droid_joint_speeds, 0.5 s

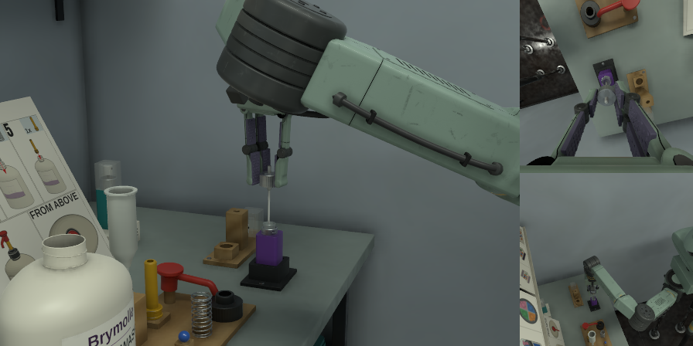R joints -38 113 79 106 65 94 -147, 653 -151 168, 0 0 -100, 97 -24 0, 27. Torso joints 591. Base. Camera 261 782 425, 39 -89 -25, -92 -40 0

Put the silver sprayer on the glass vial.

[0.00, -0.11, 0.18, 0.13, 0.16, -0.17, -0.05, 0.82, 0.000, 0.000, 0.000, 0.000]
